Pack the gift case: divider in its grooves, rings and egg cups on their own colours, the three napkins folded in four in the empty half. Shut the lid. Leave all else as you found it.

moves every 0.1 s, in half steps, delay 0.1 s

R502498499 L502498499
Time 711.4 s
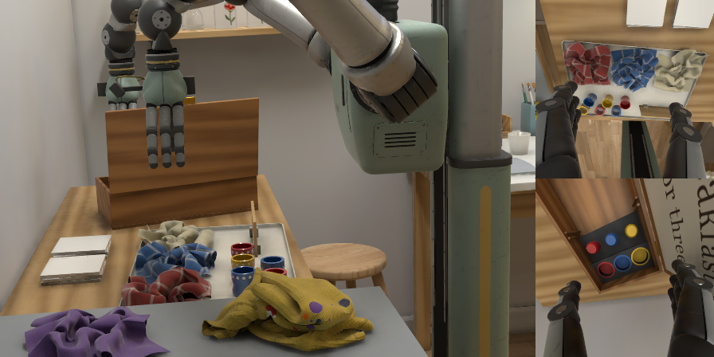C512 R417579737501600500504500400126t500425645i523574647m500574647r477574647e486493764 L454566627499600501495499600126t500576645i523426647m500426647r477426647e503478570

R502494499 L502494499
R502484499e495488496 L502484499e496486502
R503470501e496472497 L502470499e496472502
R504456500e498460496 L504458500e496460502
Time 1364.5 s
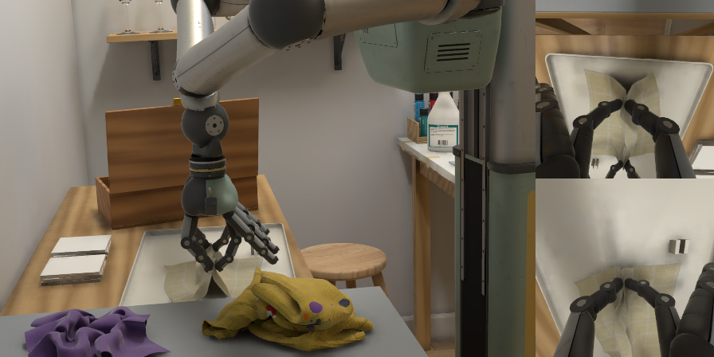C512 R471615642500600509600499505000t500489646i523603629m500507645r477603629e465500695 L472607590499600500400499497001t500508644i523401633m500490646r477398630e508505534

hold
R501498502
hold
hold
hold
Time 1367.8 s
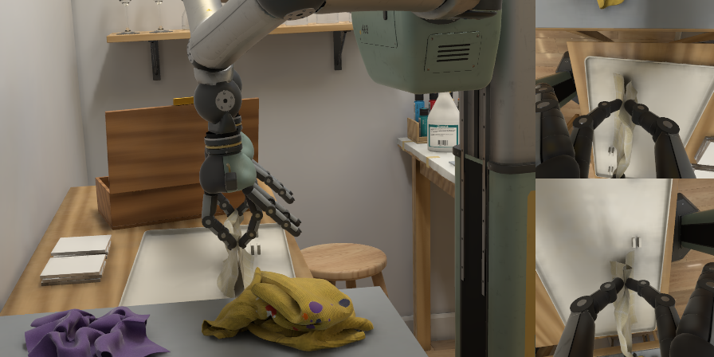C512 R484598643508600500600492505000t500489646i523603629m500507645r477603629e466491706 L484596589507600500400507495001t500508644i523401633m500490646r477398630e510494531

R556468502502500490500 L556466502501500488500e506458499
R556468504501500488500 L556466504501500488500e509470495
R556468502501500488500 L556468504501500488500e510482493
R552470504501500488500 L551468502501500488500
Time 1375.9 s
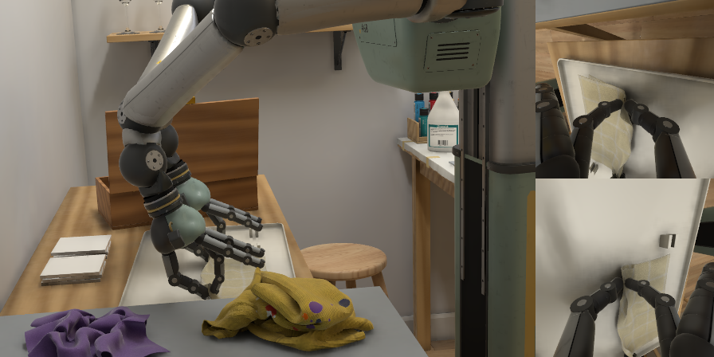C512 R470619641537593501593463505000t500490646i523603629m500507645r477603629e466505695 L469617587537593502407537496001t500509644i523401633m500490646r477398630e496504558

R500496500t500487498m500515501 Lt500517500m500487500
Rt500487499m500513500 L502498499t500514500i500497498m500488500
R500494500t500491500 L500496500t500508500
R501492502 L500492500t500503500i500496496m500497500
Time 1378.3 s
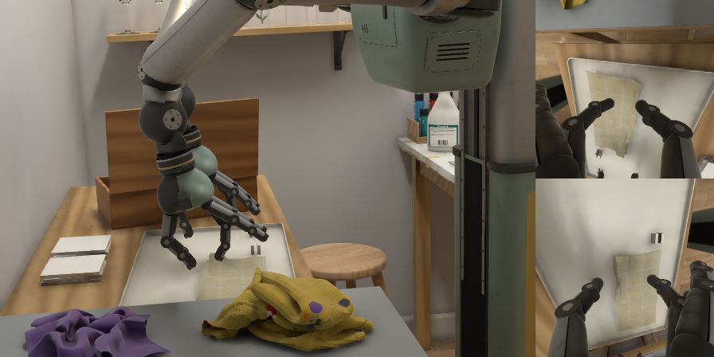C512 R469604641521598501598479505080t500452650i523588640m500549651r477588640e465493702 L469603587521598501402521496030t500525645i523397629m500477647r477398630e501491545

Rt500482496i500490504m500518496
Rt500489497r500496502
hold
Rt500498498i500498500m500500499r500497500
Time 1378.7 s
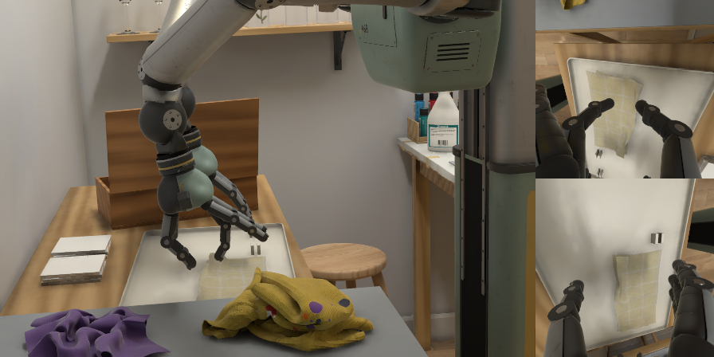C512 R469604641521598501598479505126t500428646i523574646m500573647r477575646e465493702 L469603587521598501402521496030t500525645i523397629m500477647r477398630e501491545

R502498499501504502500t500503499i500495500m500495499r500494500 L503498501
R504498495501510502500t500507499i500492500m500492500r500491500 L504496500499500503500
R507500492501516502500t500509500i500490500m500490500r500490500 L505494497
R509500491501522502500t500510500i500489500m500490500r500489500 L505494497
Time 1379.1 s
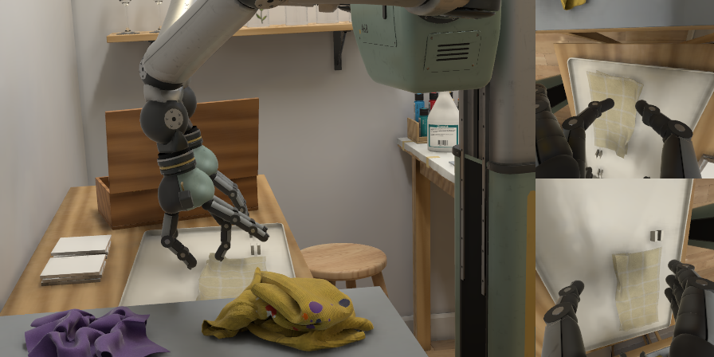C512 R470604640521598500598479500118t500431645i523567647m500567647r477567647e465494702 L469602587520598501402520496030t500525645i523397629m500477647r477398630e501491545

R510500485502528504500t500509500i500489500m500489500r500489500 L507494496501500502500
R511500483504532503500t500507500i500489500m500489500r500489500 L507492496500500504500
R513502482504534503500t500506500i500489500m500489500r500489500 L509490495
R513502482502534504500t500506499i500489500m500489500r500489500 L511488494500500504500
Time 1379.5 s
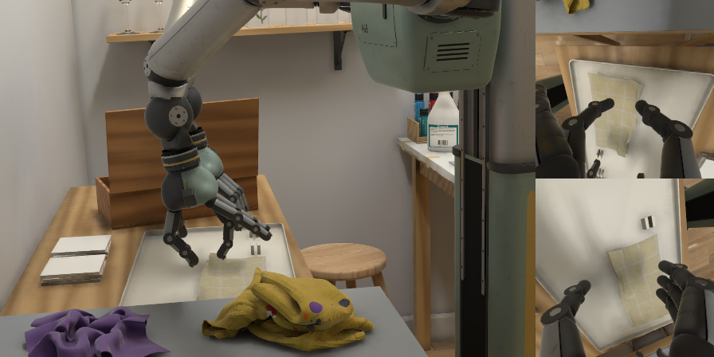C512 R471605636519598498596481478095t500441646i523554647m500554647r477553647e465496702 L470601586518598501402518496030t500525645i523397629m500477647r477398630e502490543

R513500482502534504500t500507499i500488500m500489500r500488500 L512486493500500504500
R513500482502536504500t500508499i500488500m500488500r500488500 L512486493500500504500
R513502482502536504500t500509500i500488500m500488500r500488500 L513484491500500504500
R513502482504534503500t500510500i500489500m500489500r500489500e499508482 L514484492498500505500
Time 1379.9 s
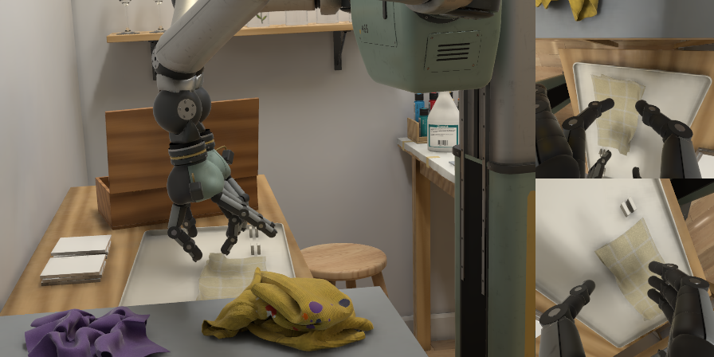C512 R474605632515599496587485453075t500448645i523540647m500540647r477540647e465499701 L472599585515599501401515496030t500525645i523397629m500477647r477398630e505488539

R512500480504534503500t500510500i500495500m500495500r500495500e500504479 L515482490499500507500
R513500482502534504500t500510500i500496500m500496500r500496500 L517482489499500507500
R513500482502534504500t500510500 L517480489499500507500
R513502482502534504500t500507500i500499500m500499500r500499500 L516482491499500507500
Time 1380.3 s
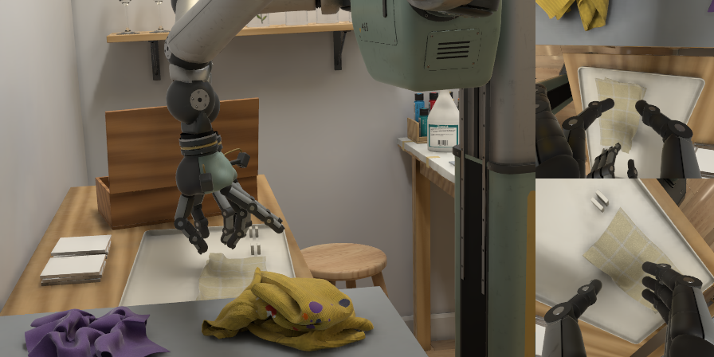C512 R476606628512599495573488432057t500458645i523533647m500533647r477532647e465501698 L475595582510599500401510496030t500525645i523397629m500477647r477398630e509485534

R513500482502534504500t500504499i500496499m500496499r500497499 L515482490501500506500
R514502483502534504500t500501500i500499500m500499500r500499500 L515484490500500504500
R513502482504534503500t500503500 L514484492498500505500
R510500481504534503500t500504500i500499500m500499500r500499500 L512484493498500505500
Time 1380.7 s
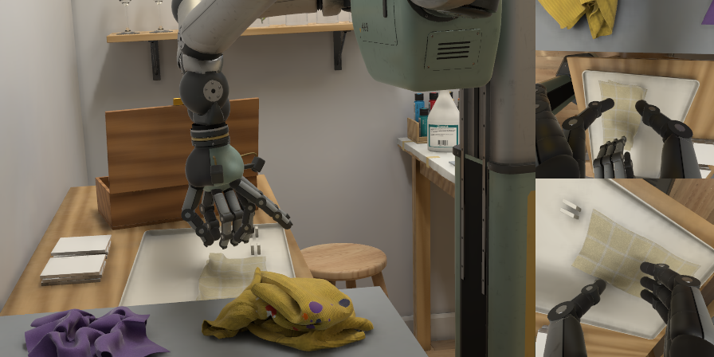C512 R478606624508600494553491416049t500463645i523531646m500530647r477530646e466504695 L478592580505600500400505496030t500525645i523397629m500477647r477398630e513483529

R511500483502536504500t500510498i500495499m500495499r500495499 L511486494500500504500
R513502482503536505500t500502500i500501500m500501500r500501500 L511488494500500504500
R513502482503534505500i500501500m500501500 L509490495
R511500483502532504500t500498501 L507490496499500503500
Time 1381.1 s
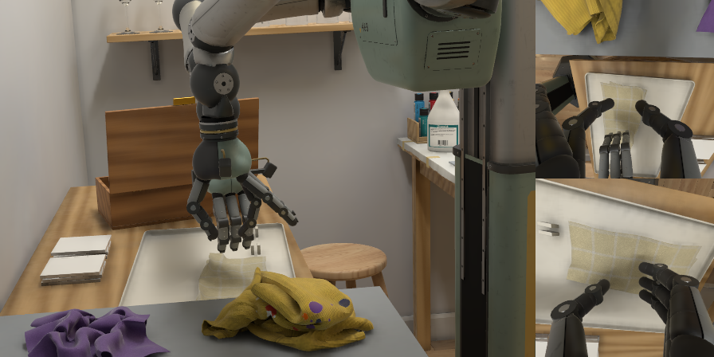C512 R480607619503600496529495404042t500469644i523529646m500529646r477529646e466507690 L480589578502600500400502496030t500525645i523397629m500477647r477398630e516481526

R510500485501530502500i500501500m500501500r500501500e504504473 L506492499
R510500488501524502500 L506494499501500502500
R507500492501516502500 L504494500
R504498495501512502500e502490483 L503494501
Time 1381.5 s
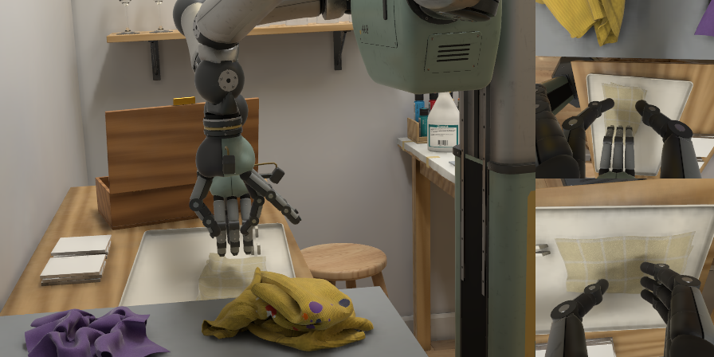C512 R482607616501600496509496400045t500467645i523531646m500530646r477531646e467508685 L481588577500600500400500495030t500525645i523397629m500477647r477398630e518481524

L503498501498500501500
hold
R502500504
hold
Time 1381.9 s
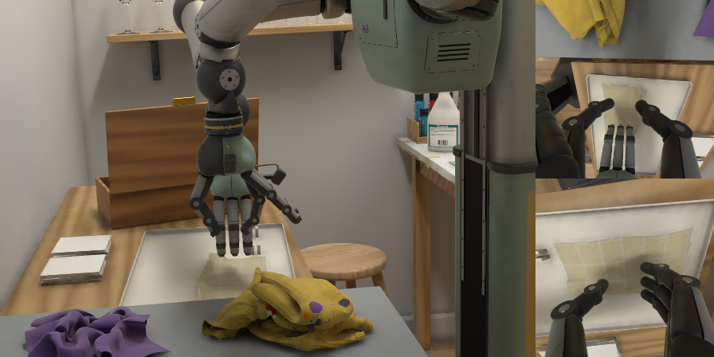C512 R482607615500600497505497400046t500467645i523531646m500530646r477531646e467507683 L481588577500600500400500495030t500525645i523397629m500477647r477398630e518480524

hold
hold
R496514500
R492530498
R491540496
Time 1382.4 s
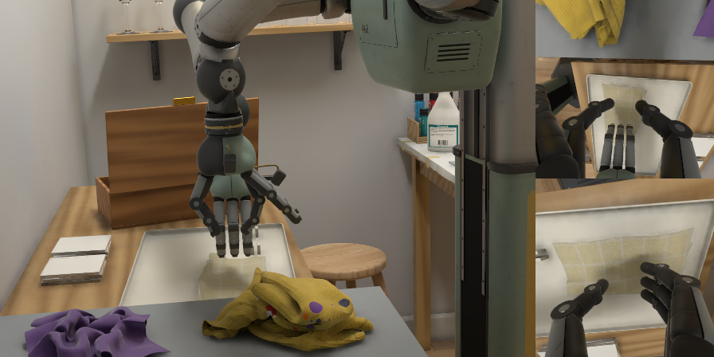C512 R482609615500600497505497400046t500467645i523531646m500531646r477531646e467507683 L481588577500600500400500495030t500525645i523397629m500477647r477398630e518480524

R494540497500500500500
R495534498
R498526501
R501518502
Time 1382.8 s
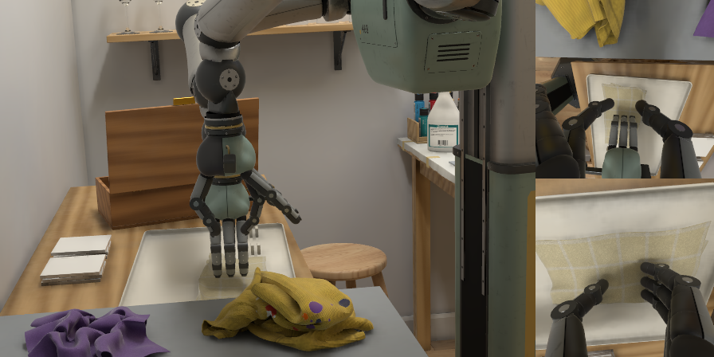C512 R480617614501600497505497400046t500467645i523531646m500531646r477531646e469513681 L481588577500600500400500495030t500525645i523397629m500477647r477398630e518480524

R501514502
R501510502
R501506502
hold
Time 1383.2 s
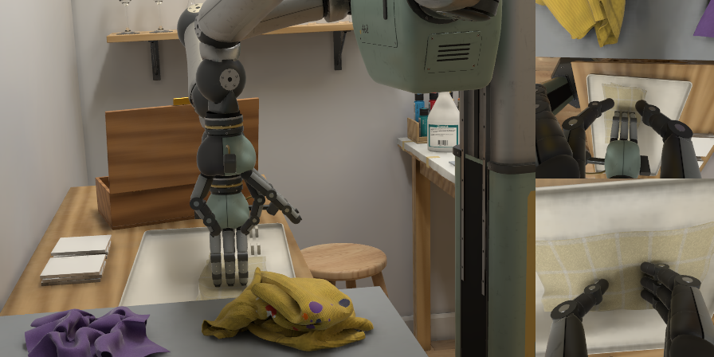C512 R480621614500600497505497400045t500467645i523531646m500531646r477531646e469515681 L481588577500600500400500495030t500525645i523397629m500477647r477398630e518480524

hold
R501504502
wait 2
Rt500507501i500496501m500496501r500496501
hold
